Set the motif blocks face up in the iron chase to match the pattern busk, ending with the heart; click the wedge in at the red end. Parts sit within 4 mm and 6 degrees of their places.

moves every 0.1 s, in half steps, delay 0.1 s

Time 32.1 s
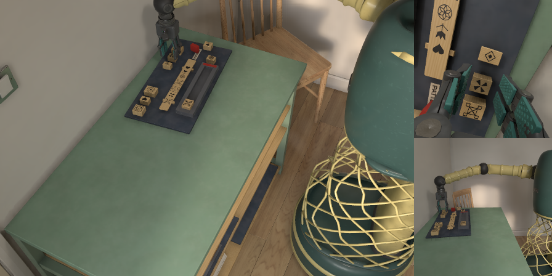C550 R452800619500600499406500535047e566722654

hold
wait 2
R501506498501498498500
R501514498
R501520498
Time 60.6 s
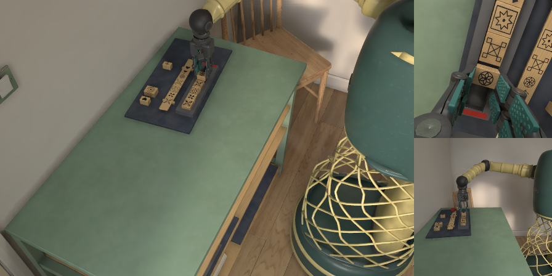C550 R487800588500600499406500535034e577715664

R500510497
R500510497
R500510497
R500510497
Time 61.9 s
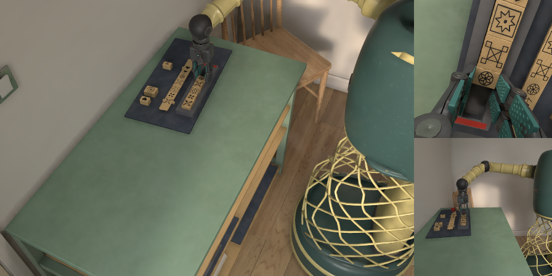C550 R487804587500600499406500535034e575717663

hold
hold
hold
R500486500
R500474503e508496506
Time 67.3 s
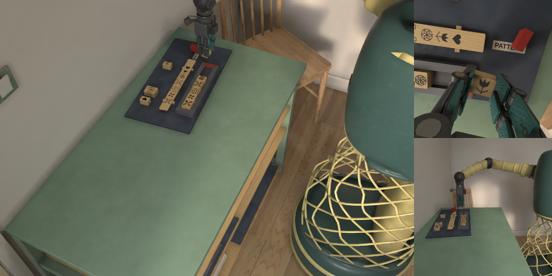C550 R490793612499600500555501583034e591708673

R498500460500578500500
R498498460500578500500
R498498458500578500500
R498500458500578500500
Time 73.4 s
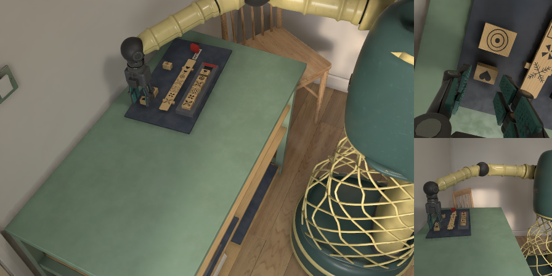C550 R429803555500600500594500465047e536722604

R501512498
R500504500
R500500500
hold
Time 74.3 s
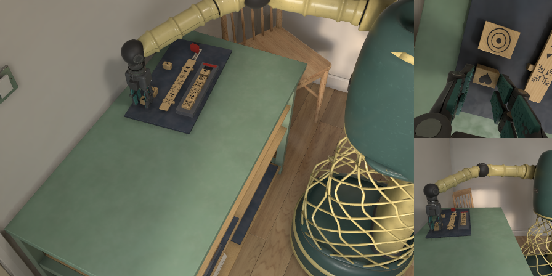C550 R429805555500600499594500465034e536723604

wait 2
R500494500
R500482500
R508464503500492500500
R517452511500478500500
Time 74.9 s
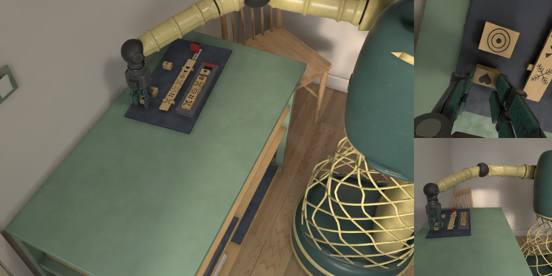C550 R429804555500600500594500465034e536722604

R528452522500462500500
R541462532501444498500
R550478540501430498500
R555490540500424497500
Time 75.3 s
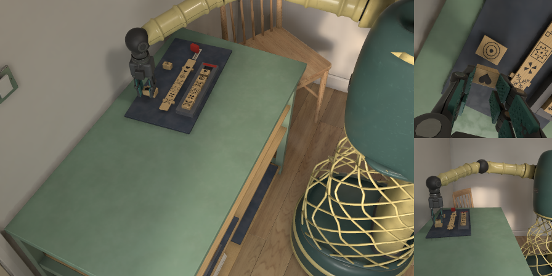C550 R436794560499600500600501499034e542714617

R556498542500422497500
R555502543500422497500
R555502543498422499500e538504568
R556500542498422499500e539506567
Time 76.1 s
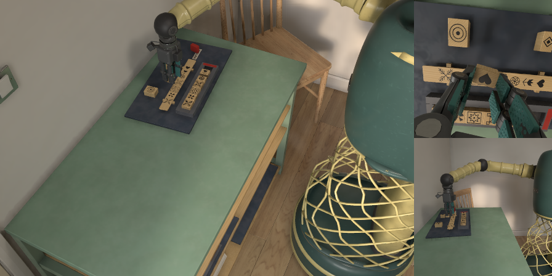C550 R460794578499600500540500591034e559714646

R555498543500424497500e546502554
R555500540501422498500e548504553
R555500540501422498500e547506550
R556500542501422498500
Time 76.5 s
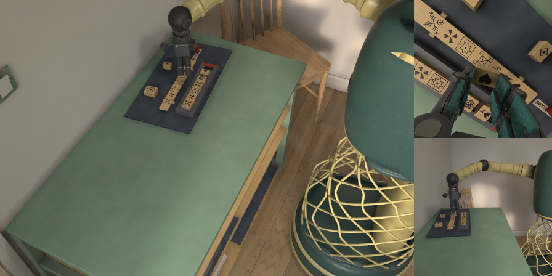C550 R470793586499600500491499600034e567714654

R555500543500422497500
R556500542500422497500
R555500540501424498500
R553500539500426500500
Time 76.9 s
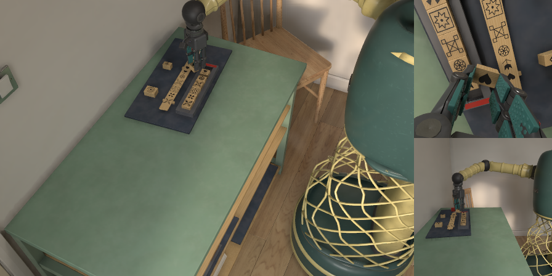C550 R482794596500600500437499578034e578715665

R544506535498436499500e546512536
R533516526500452497500e531516525
R519524515501470498500e517514514
R509526505e508512506
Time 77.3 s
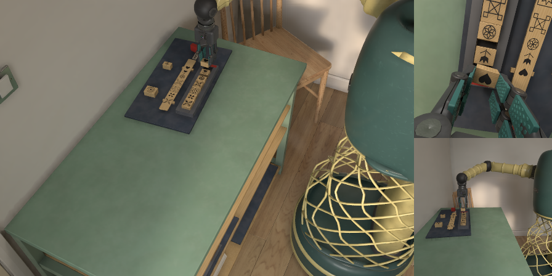C550 R492795603499600500409499541034e588716672

R503518500500496500500e497512500
hold
hold
R501500498
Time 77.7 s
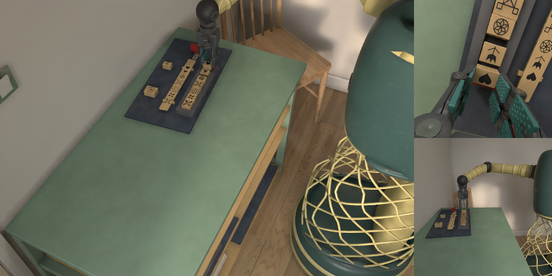C550 R493799604500600500406500535034e588719673

hold
R500500497
R498502496
R498506496
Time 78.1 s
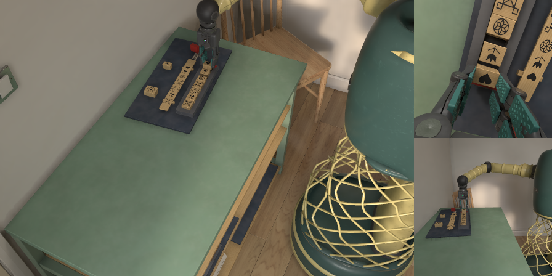C550 R493799604499600500407500536034e588719673

R498506496
R500508497
R500508497
R500510500
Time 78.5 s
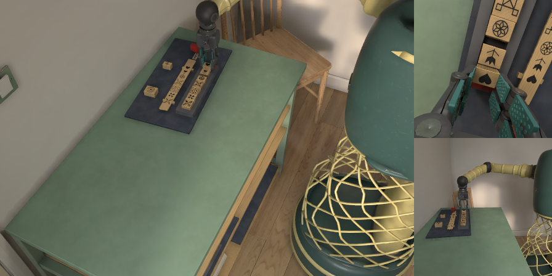C550 R493801603500600500407500536034e588719673

R500510500
R500508497
R499506494
R498504493
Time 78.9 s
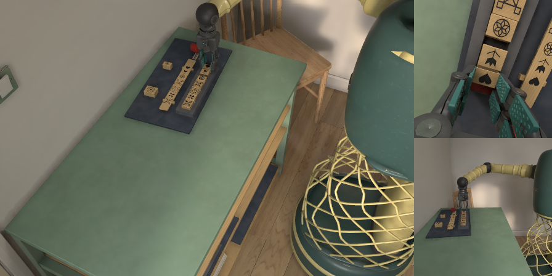C550 R493803603500600500407500536034e587720673

R497502490
R497502490
R497502490
R497502490
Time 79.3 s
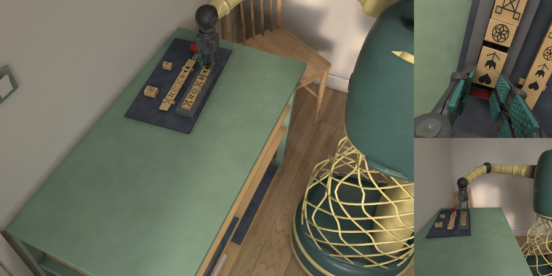C550 R492803601500600500407500536034e586720672

R497502490
R498502493
R498502496
hold
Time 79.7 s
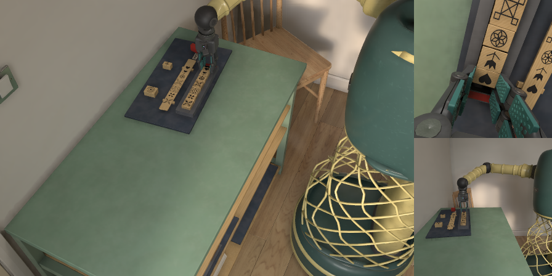C550 R491803600500600500407500536034e585720671

hold
R500502497500500500514
R500502497500500500513
hold
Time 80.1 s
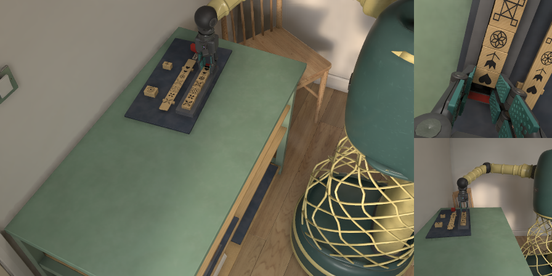C550 R491804600500600500407500535039e585720671

hold
hold
hold
R499488502
R499474504500502500500
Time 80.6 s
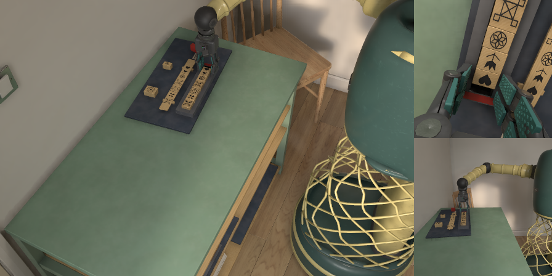C550 R491804599500600500407500535047e585720671

R495462516500504500500
R490460533500508500500
R481470559498514499500
R475484580498518499500
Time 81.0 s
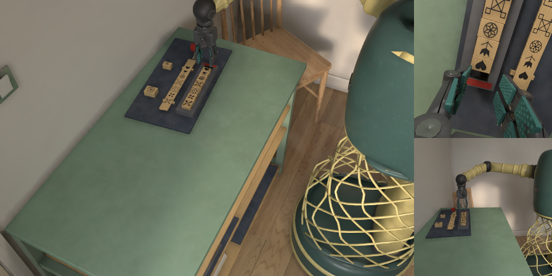C550 R490796605500600500408500540047e586717672

R474496589501520498500e520508513
R472500590501520498500
R472500587500520500500
R473498583502518501500
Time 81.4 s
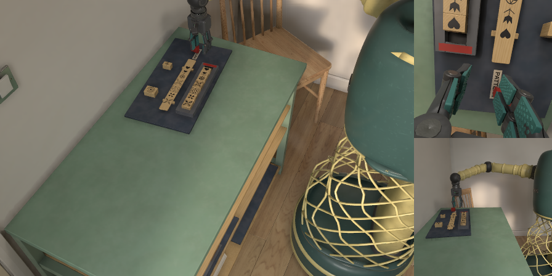C550 R484795624501600499415501553047e590718674

R481502566502514501500
R487506546500510500500
R493508522
R498508506502502501500
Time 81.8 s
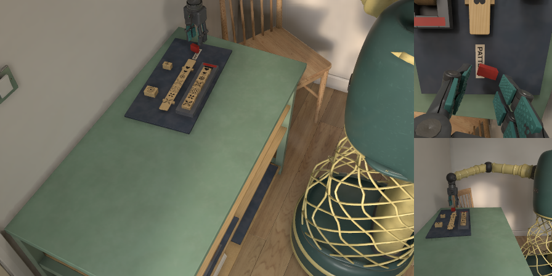C550 R480796637501600498421502561047e592719675

R498506499
hold
hold
hold
R501506498
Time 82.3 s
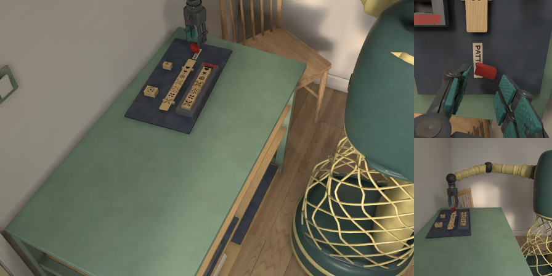C550 R479797637500600499421501561047e591719675

R503512500
R502518501
R500520500
R500518497
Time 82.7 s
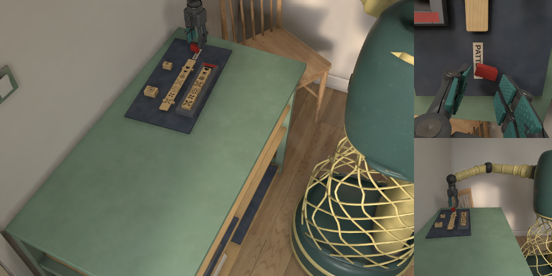C550 R480799637500600499421501561047e592720675

R500512497
R500506500
hold
hold
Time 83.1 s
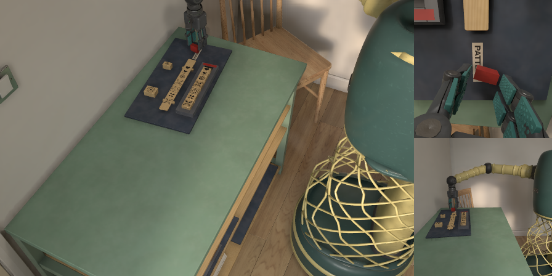C550 R480802637500600499421501561047e591721675

hold
R501498498502500501479
hold
hold
hold
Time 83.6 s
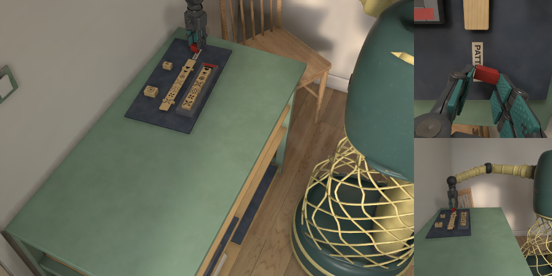C550 R480802637500600500421500561034e591721675

R500492497
R500480497
R504464488500496500500
R513452470500492500500
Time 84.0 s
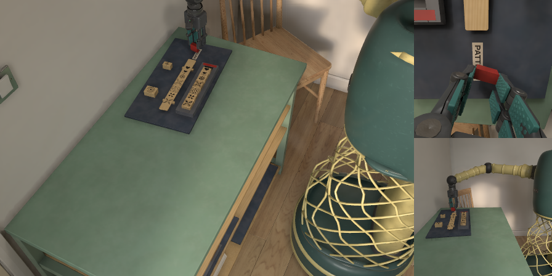C550 R480801637500600500421500561034e591720675

R525452446500486500500e506484502
R535462420500478497500
R541478405500474497500
R542490401498474499500
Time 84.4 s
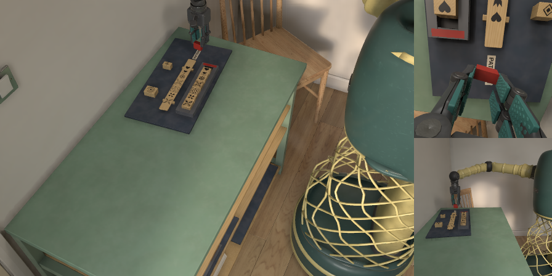C550 R486791624500600500413500550034e593715675

R539506411498476499500
R531520435498482499500
R518528461498488499500
R506526482
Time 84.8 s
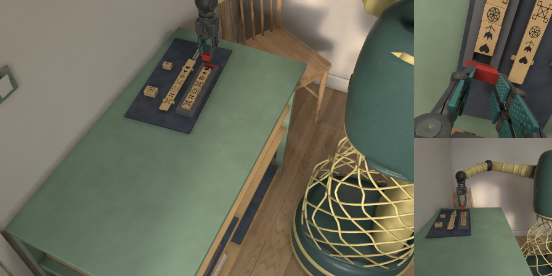C550 R493793607500600500407500536034e591716674

R502518494500498500500
R501508498
hold
hold
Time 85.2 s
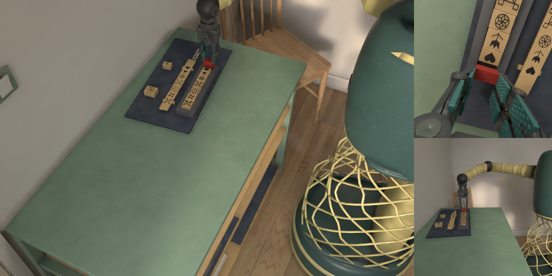C550 R494796606500600500406500535034e590717674

hold
R498502499
R498504496498502499500
R498506496
R498506496
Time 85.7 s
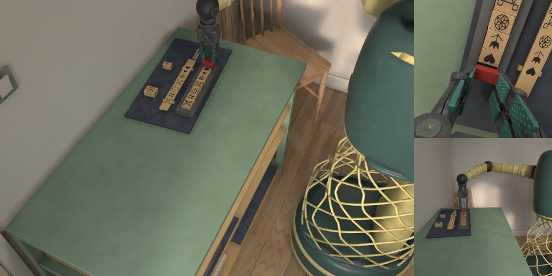C550 R494797606501600499407501535034e590717674

R498508496
R498508496
R500510497
R501510498
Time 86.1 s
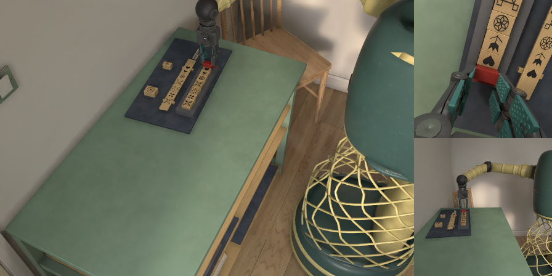C550 R493799605501600499407501536034e589718674

R501510498
R500508500e503510502
R501508498e502510501
R501510498e499510502
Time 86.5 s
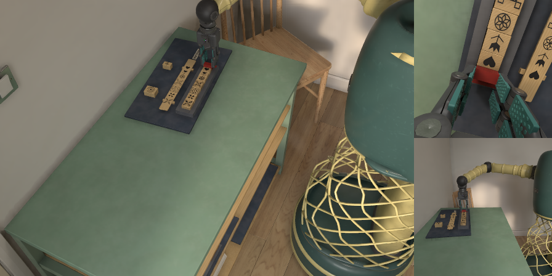C550 R493801605500600499407501536034e589719674

R500510497
hold
hold
hold
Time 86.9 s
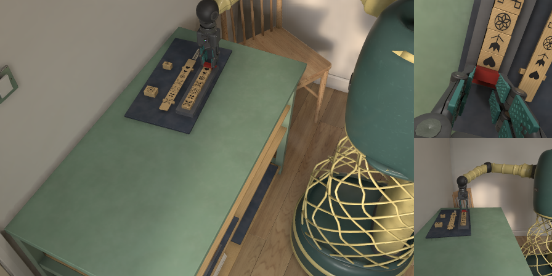C550 R493801605500600499407501536034e589720674

hold
R501504498
R501498498
hold
hold
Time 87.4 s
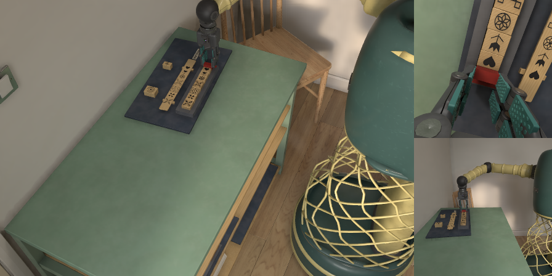C550 R493801605500600499407501536034e589720674

R500498497500500500514
R500498497500500500512
hold
R500498500
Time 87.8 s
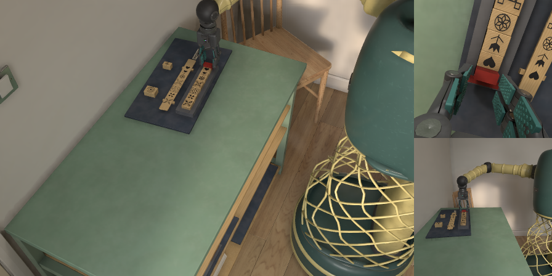C550 R493800605500600499407501536046e589719674

hold
hold
hold
R500484500500500500540
R501466498500500500540
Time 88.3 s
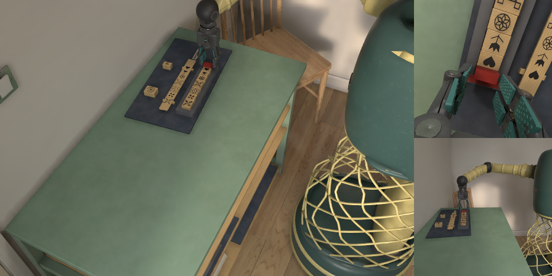C550 R493799605500600499407501536051e589719674

R502440497500500500540
R507422495500500500540
R513410490
R521408486e514464501
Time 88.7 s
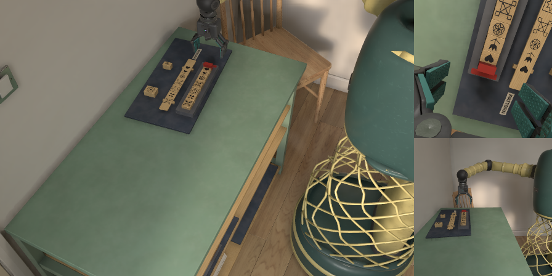C550 R494786604500600499407500536109e591714674

R526414483
R529426482
R524446486
R518468486
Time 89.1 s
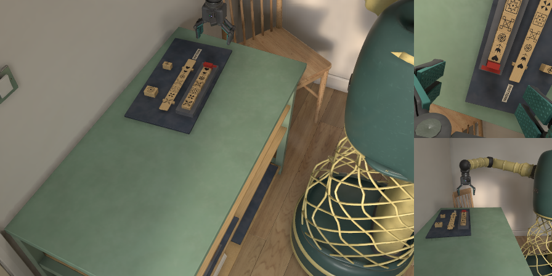C550 R501768601500600499407500535111e595704675

R508486493
hold
R500500500
hold
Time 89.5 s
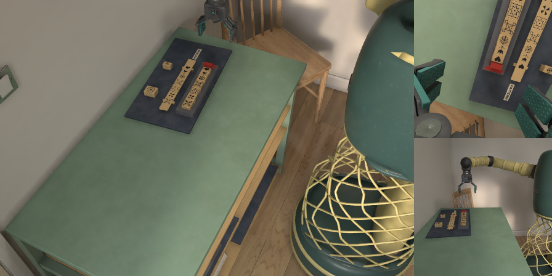C550 R502766600500600499407500536111e596703675

hold
hold
hold
hold
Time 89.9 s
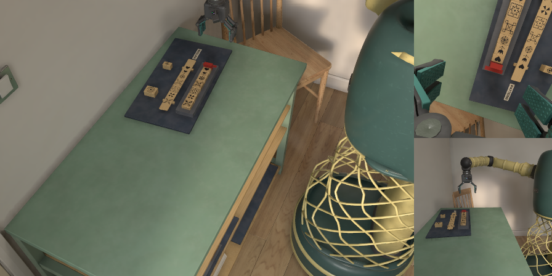C550 R502766600500600499407501536111e596703675

hold
hold
hold
hold
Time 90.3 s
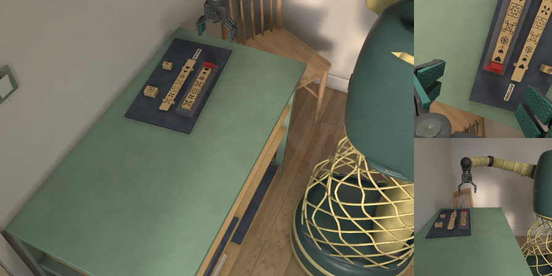C550 R502766600500600499407501536111e596703675

done
